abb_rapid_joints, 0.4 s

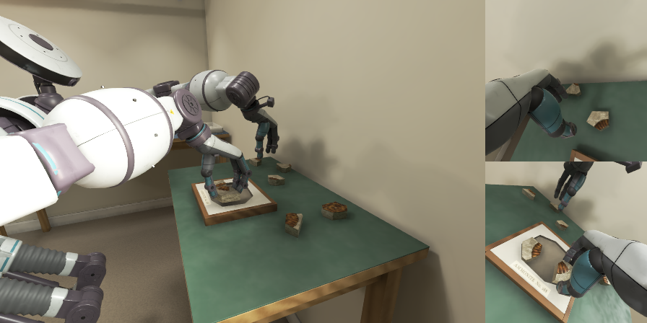R joints -25 92 72 132 73 -68 42, 607 -374 65, 2 -1 -100, 99 11 1, 50, tips 22 22 153, 30 93 155, 6 92 154. L joints 139 -2 -92 71 66 -99 101, 833 -219 108, 0 -1 -100, -86 -51 1, 67, tips 21 -14 153, 30 -102 155, 6 -102 155. Torso joints 268. Base. Camera 394 -943 333, 41 86 -30, 90 -43 -3
T_ROB_R: MoveAbsJ [-25.0,92.5,71.6,132.0,72.6,-67.6,42.0], vmax, fine, tool0;
T_ROB_R: g_MoveTo 50.2;
T_ROB_R: Set_thumb [21.5,21.8,153.2];
T_ROB_R: Set_index [29.7,92.9,154.7];
T_ROB_R: Set_middle [5.8,91.9,154.3];
T_ROB_L: MoveAbsJ [138.7,-2.4,-92.1,71.5,66.2,-99.5,100.9], vmax, fine, tool0;
T_ROB_L: g_MoveTo 67.0;
T_ROB_L: Set_thumb [21.1,-14.4,153.3];
T_ROB_L: Set_index [29.8,-101.9,154.7];
T_ROB_L: Set_middle [5.7,-101.7,154.7];
Set_torso [267.6];
Set_base [0.0,0.0,0.0];

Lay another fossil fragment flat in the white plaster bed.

T_ROB_R: MoveAbsJ [-25.2,92.7,71.2,131.8,72.6,-67.4,42.0], vmax, fine, tool0;
T_ROB_R: g_MoveTo 35.6;
T_ROB_R: Set_thumb [22.3,33.6,151.4];
T_ROB_R: Set_index [29.7,85.4,153.7];
T_ROB_R: Set_middle [6.0,87.5,153.4];
T_ROB_L: g_MoveTo 67.2;
T_ROB_L: Set_thumb [21.1,-14.5,153.3];
T_ROB_L: Set_index [29.8,-102.2,154.7];
T_ROB_L: Set_middle [5.7,-102.1,154.7];
Set_base [0.1,0.0,0.0];
